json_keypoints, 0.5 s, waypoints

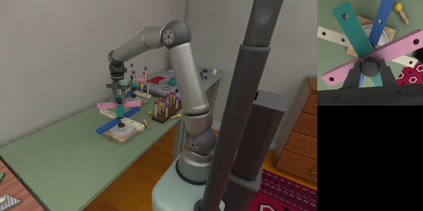R 525 -55 216, 0 0 -100, -91 -42 0, 34. Base. Camera -98 526 618, 48 -75 -46, -83 -55 4
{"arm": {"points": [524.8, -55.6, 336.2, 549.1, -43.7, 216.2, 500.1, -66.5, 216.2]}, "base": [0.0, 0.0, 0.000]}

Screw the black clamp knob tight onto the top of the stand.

{"arm": {"points": [525.2, -54.7, 336.5, 547.2, -55.9, 216.5, 502.9, -54.6, 216.5]}, "base": [0.0, 0.1, 0.000]}
